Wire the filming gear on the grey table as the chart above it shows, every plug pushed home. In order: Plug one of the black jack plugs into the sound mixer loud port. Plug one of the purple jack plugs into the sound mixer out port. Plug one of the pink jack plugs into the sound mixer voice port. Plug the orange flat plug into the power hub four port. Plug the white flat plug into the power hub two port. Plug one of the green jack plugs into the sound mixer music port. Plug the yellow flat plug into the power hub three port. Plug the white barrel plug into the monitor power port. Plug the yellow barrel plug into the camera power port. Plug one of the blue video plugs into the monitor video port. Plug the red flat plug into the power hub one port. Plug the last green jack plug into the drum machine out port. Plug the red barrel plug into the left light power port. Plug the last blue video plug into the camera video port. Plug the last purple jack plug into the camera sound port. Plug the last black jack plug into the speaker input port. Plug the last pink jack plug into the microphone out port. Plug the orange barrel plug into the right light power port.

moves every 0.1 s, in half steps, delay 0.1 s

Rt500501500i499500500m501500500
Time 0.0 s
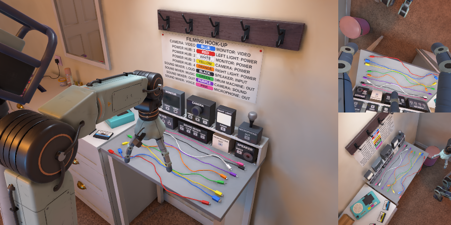C530 R480635412499600500435499576142t500418647i571541647m429541647e441563335

R500492500t500512500i490494500m510494500
R500478500
R500476500t500510499i491495499m509495499
Rt500507499i491495499m509495499
R500498500t500506500i490495500m510495500
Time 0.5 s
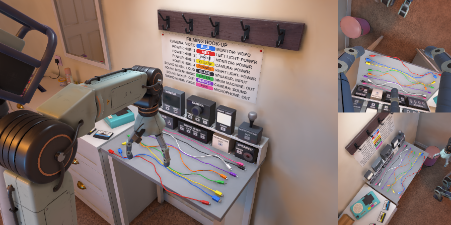C530 R479631412500600500435499576121t500431647i559534647m441534647e441563334

Rt500505500i490494500m510494500
Rt500506500i489494500m511494500
Rt500507500i490494500m510494500
R500492500t500508500i490494500m510494500e500492500
R500478500t500508500i490494500m510494500e500480500
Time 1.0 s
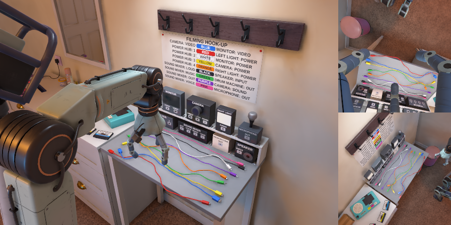C530 R479631412499600500435499576091t500441646i544526647m456526647e441563334

R502464501t500509500i490494500m510494500e500468500
R502454501t500509500i490494500m510494500e500462500
R500448500t500511500i490494500m510494500e498460499
R500454500t500512500i490494500m510494500e498460499
R502460501t500512500i489494500m511494500e500460500
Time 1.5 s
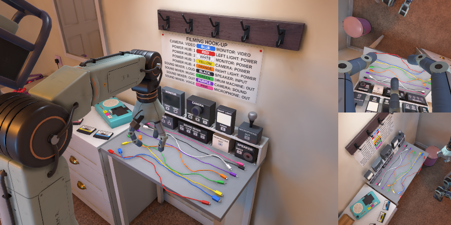C530 R480620412500600500435499576062t500454647i531518647m469518647e440555334

R502460501500500500500t500512500i489494500m511494500e500458500
R500460500t500512500i491495500m506496500e498456499
R500458500t500512500i495497500m505497500e498454499
R502458501t500512500i497498500m503498500e499454502
R502462501501500498500t500503499i494496498m507496498e499454502
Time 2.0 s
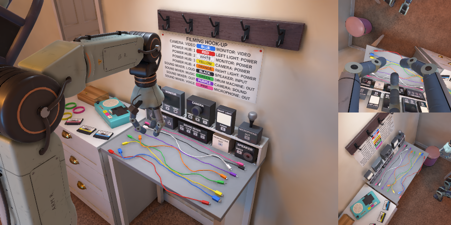C530 R480609412500600501435499576029t500473647i517510647m481511647e440543334

R502462501t500508496i486492493m515491493e497454500
R500466500500500500500t500503499i497498498m503498498e499454502
R498476499499500502500t500508498i494497497m506497497e499456504
Rt500510497i492495495m508495495e500472503
R500500500499500502500t500497501i504502502m496502502
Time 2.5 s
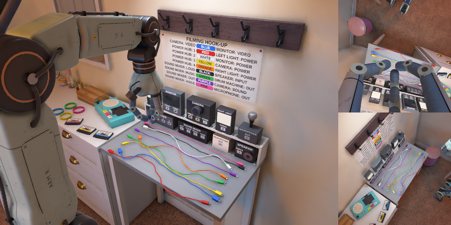C530 R480599412500600501435499576009t500483645i509505643m491505643e440531335

R495504496t500495503i509505504m491505504
hold
R498494499
Rm498502501
R505500504i501501501
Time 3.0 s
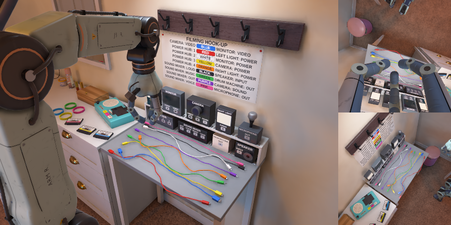C530 R479599412499600500435499576019t500482646i515508646m485508646e440530335

R509506505501506496500
R521514512503514492500
R538524519504520488500
R553536526505528484500
R565544533509536482500
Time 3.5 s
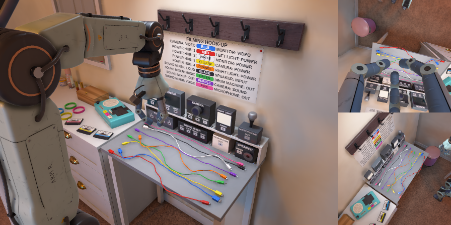C530 R486604415506600502445502583020t500482646i516509647m484509646e441530337

R576552539513542477500
R584558542517544475500
R588564546522546474500
R590568550530546475500
R588572553536544477500
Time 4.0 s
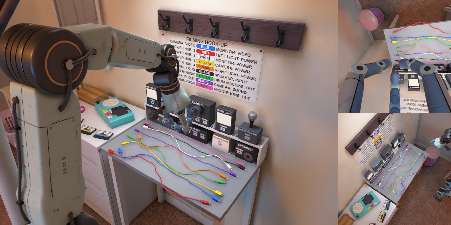C530 R509619427529595509482496598020t500482646i516509647m484509646e448531349

R578576556541542484500
R564580558546538490500
R550582559550532498500
R531584557549528508500
R513588555551524517500
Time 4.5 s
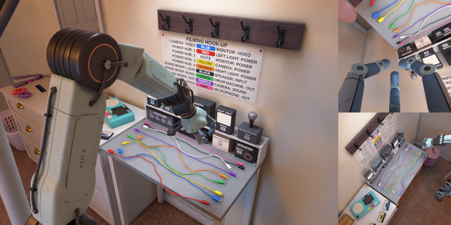C530 R527641443543584532517458589020t500482646i516509647m484509646e459537363

R492586549550520527500
R475584542547518537500
R461580533542516543500
R448574525538512549500
R441564517531510552500
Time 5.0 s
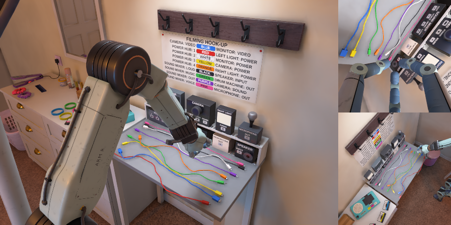C530 R521664456526577559549437560020t500482646i516509647m484509646e471546376

R440556509526508551500
R442544503519508548500
R446536498514506544500
R455526496510504536500
R467516497508502526500
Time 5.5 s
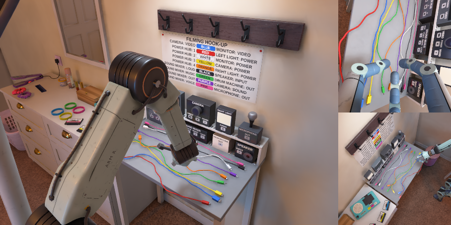C530 R505676458499570572578455544020t500482646i516509647m484509646e480555382

R480510497505502516500
R491504498503500510500
R497502500
hold
hold
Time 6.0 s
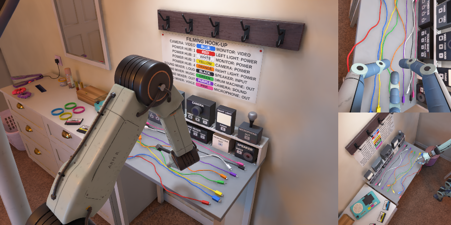C530 R501678457492567574583463542020t500482646i516509647m484509646e482557383

hold
B501501500
B502504502
B505509503
B508514504
B510518506
B512521508
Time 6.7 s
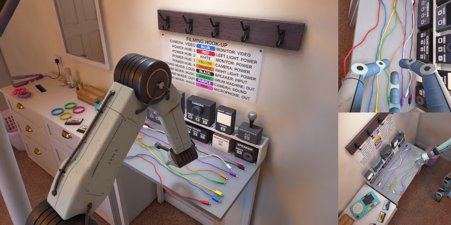C530 R500678460492567574583463543020t500482646i516509647m484509646e481557388

R500500500 B514525509
B515528509
B517531510
B518533511
B519535512
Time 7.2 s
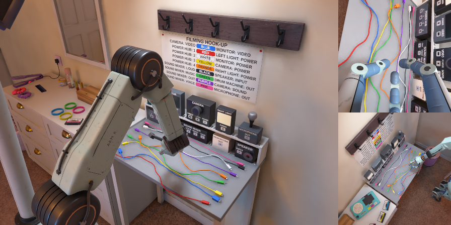C530 R493678477489567574581463545020t500482646i516509647m484509646e476557405

B520536513
B520537513
B520538513
B520537513
B520536513
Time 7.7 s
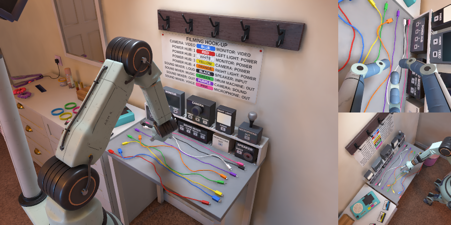C530 R479678505485567573579463550020t500482646i516509647m484509646e467557429

B520535512
B518533511
B516530510
B515527509
B514524508
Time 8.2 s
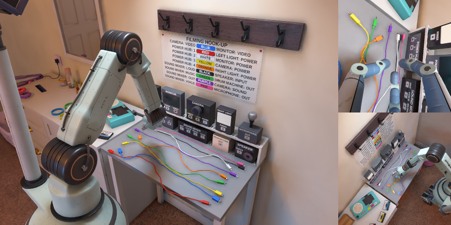C530 R467678528482567572576463553020t500482646i516509647m484509646e458557451

B512521508
B510517506
B507513504
B505509503
B502505502
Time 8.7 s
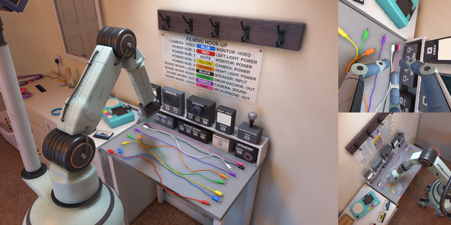C530 R460678540480567572575463555020t500482646i516509647m484509646e453557464

hold
hold
hold
hold
hold
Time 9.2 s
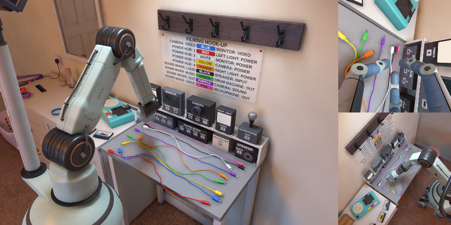C530 R459678541480567572575463555020t500482646i516509647m484509646e452557465

hold
hold
R514532531498484499500
R528564562496468499500
R535576573496464499500
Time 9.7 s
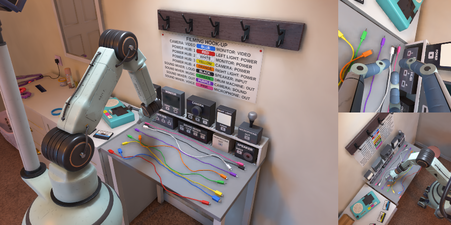C530 R460683546474568569570463562020t500482646i516509647m484509646e454560468

R536574571497464498500
R532572566497464498500
R529568561497466498500
R516542538498480496500
R506512512
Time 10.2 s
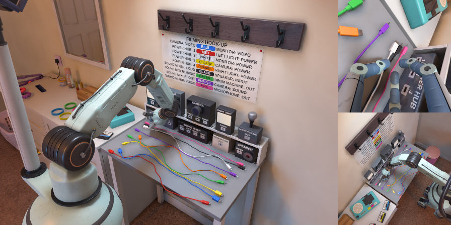C530 R468702563455571554545466582020t500482646i516509647m484509646e465590482

hold
hold
R497504508500496500500t500505500i495497500m504498500
R492508514500490500500
R489512517500486500500t500505500i495497500m504498500
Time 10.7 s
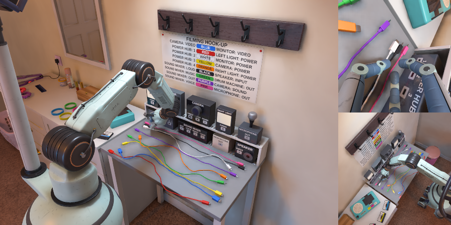C530 R468703565454571553542465584016t500484647i514508647m486508646e465593483

R488514521502484501500t500504500i497498500m504497500
R487516523502484501500t500505498i493496496m506496497
R487516523500486500500t500502500i499499500m502499500
R489520517500490500500t500504498i494496497m505497497
R493522509500494500500t500498501i502501501m498501501
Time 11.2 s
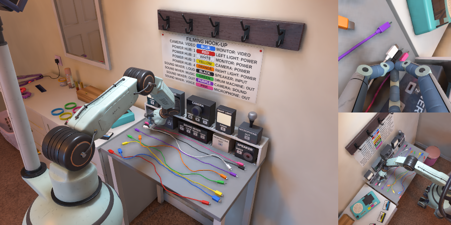C530 R464707570446571546530465589003t500490646i508504646m491505645e465602487

R498520503t500499501m499501501
R500514503
R500508500i501501501
hold
Rt500498501
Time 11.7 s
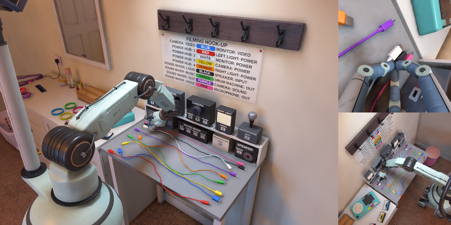C530 R463711571445571545528465589004t500491646i509505646m491506646e465608488

Rt500497501
Rt500490501i505503500m494503501
R496502499t500487501i506504500m491504501
R492502497t500486502m490504501
R489502494t500488502m491504501
R486502495t500489503m492503501
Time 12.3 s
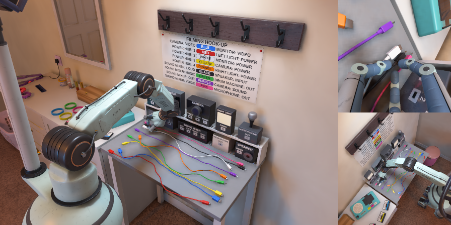C530 R463711571446570545529465589016t500485645i514508647m487508646e464607488

R486502495
R484504495t500498501i496498498m502498499
R485504496t500506499i490494495m511492496
R488504499t500512495i483490490m519488491
R495502506t500514494i482490489m520488489
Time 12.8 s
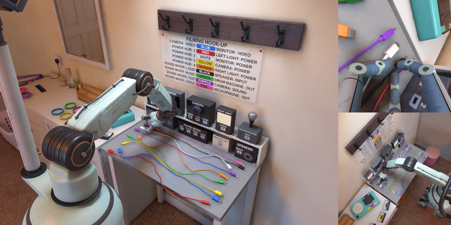C530 R459710570446571545529465589012t500484645i509506644m487508644e463604488

R497500513t500496503i509505505m494504504
R493498515
R489500514i511507505
R490500510t500496502
R492502507t500496501
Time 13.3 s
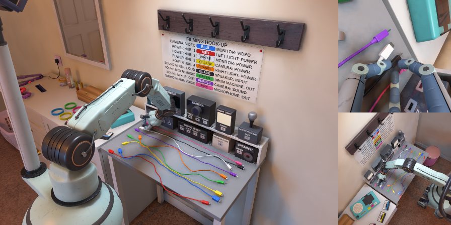C530 R457710573446571545528465589017t500484646i515508646m485509647e462605490

hold
R498502503t500496501
hold
Rt500496502
R497504500
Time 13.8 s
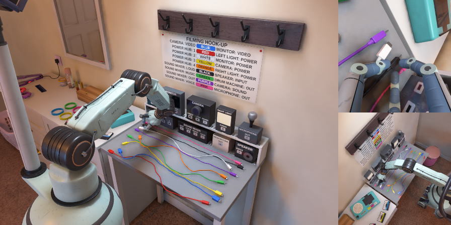C530 R457710574446571545528465589020t500482646i516509647m485509647e461606490

R490506503500498500500
R485508506500496500500
R488508506
hold
Rm499500500
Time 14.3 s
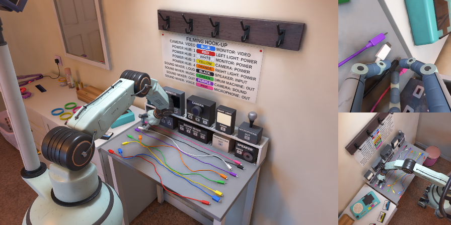C530 R455710574445571544527465590019t500483646i516509647m485509647e460606491

Rt500494503
R496506502t500501502i496498500m504497500
R495508504t500503501
Rt500504501i496498500m504497500
Rt500499501i496498500m500499500
Rt500503499i496498498m505496497
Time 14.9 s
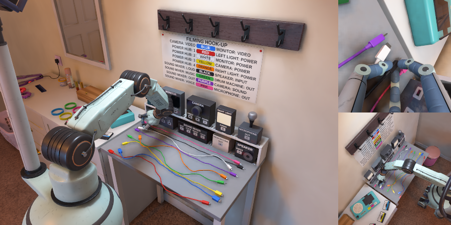C530 R454710575445571544527465590013t500487646i513508647m487508647e460607491

Rt500507497i491495495m510493494
Rt500510495i489493493m514490492
R500504503i491495495
Rt500508496
R499498502
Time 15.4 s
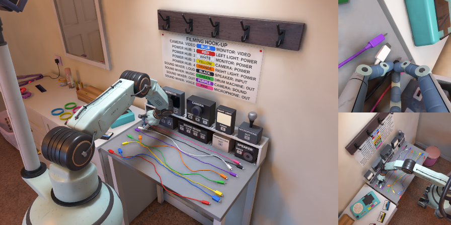C530 R454711575445571544527465590004t500489646i505503643m490509647e460607491

R500492500i495497497
R500482500t500507497i497498499m510491494
R498472499t500505498i499500500m508492495
R498468499
R498472499t500506497
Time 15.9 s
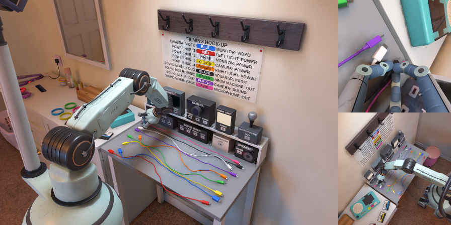C530 R454708575445571544527465590003t500489646i504502642m490509647e460603490

R500484500
hold
hold
hold
R511498486502508501500
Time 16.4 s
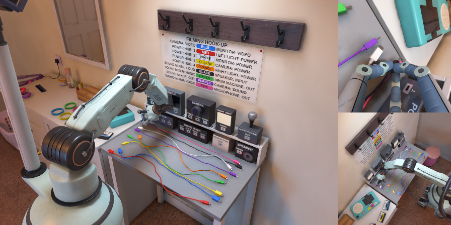C530 R454703575445571544527465590004t500489646i504503643m490509647e459600490

R527494472502518501500
R539492462503528502500
R544492456503532502500
R547492453503534502500
R547492453503534502500
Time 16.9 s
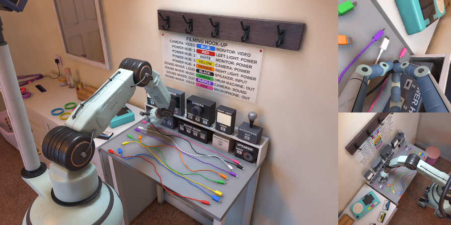C530 R463701566455568557547463580004t500489646i504503643m490509647e463592485

R548494451503534502500i500499499m509492495
R548496454503534502500
R548500454503536502500
R547500453503536502500
R547500453502534501500
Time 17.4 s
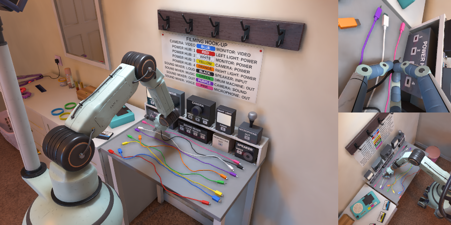C530 R478700553475565572572462559004t500489646i504503642m490509647e468583477

R547498456503534500500
R548500454504534501500
R548500454504536501500
R547500456504536501500
R546502454504534498500
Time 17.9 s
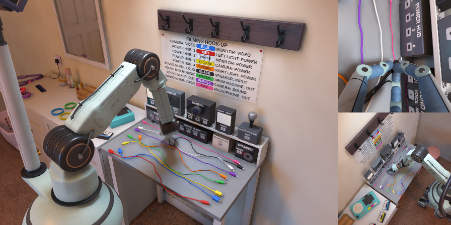C530 R492700541500563578587462531004t500489646i504503642m490509647e472579471

R546502457504534498500
R547502456503536500500
R547502456504536498500
R546502457504534498500
R546502457504534498500t500508496i498498499m510491494
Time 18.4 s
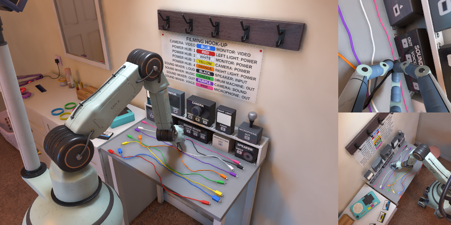C530 R506700528527559576592460499004t500489646i504503642m490509647e474578467

R547502456504536498500t500506497i499499500m508492495
R549504457504536498500t500507496i498498499m509492494
R548506464504534498500t500508496i497497498m511491493
R548508487502526497500t500509495i496497497m512490492
R547510508501518498500
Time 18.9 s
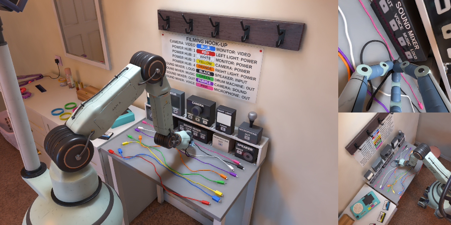C530 R520701517550556566586460469003t500489646i504502642m490509647e477580466

R535510520i497498498
R521506522t500507497i499499500m510491494
R510504513t500506498i501500501m508492495
hold
Rt500506497
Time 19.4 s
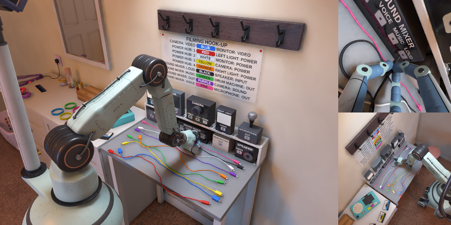C530 R527703521554556563584460464003t500488646i504502642m490509647e478584468

hold
hold
R502500504501502498500
R504498505502502497500
R506498505
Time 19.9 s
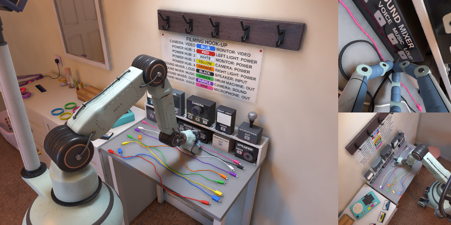C530 R527703521555555563583459463004t500488646i505502643m490509647e478584468

R508498506502502497500
R508498506504502495500
R505498506
R505502504
R506504502
